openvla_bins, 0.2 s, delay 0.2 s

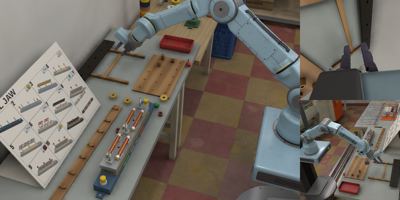R -118 -203 1621, -58 45 67, -74 -64 -21, 24. Base. Camera 1003, 0 -75 -66

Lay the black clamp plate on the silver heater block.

110 135 146 134 117 141 84 128 128 128
